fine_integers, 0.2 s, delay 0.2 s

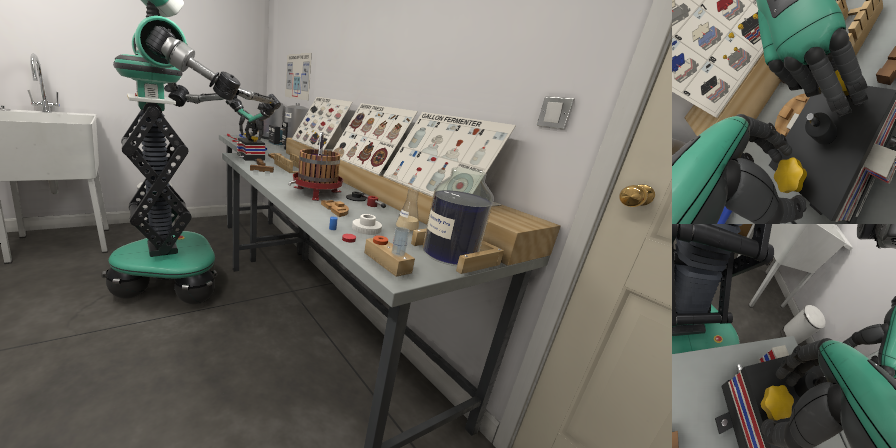R 463 -71 909, 1 1 -100, -65 76 0, 48, tips 15 15 125, 24 78 125, 6 78 125, -10 41 66, -21 39 60. L 467 63 908, -1 -1 -100, -86 51 1, 47, tips 15 -16 125, 23 -78 126, 6 -78 126, -10 -40 66, -22 -39 59. Base. Camera -156 -1998 1184, 50 79 -35, 86 -50 10
46273,-7108,90887,-10822,29385,34,4784,1546,1538,12458,2378,7829,12516,601,7814,12544,-970,4062,6618,-2129,3874,5996,46677,6348,90818,15417,-27235,12,4715,1518,-1575,12457,2337,-7787,12588,592,-7793,12563,-1016,-4020,6578,-2166,-3884,5936,0,0,0

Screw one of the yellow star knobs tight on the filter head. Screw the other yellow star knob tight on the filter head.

46224,-7139,91013,-20719,23559,-5,4804,1526,1503,12458,2386,7870,12523,602,7852,12499,-974,4078,6586,-2094,3914,5961,46823,6341,90708,24316,-19827,55,4686,1501,-1557,12455,2364,-7856,12589,590,-7797,12559,-1021,-4014,6568,-2140,-3877,5941,-1,0,1
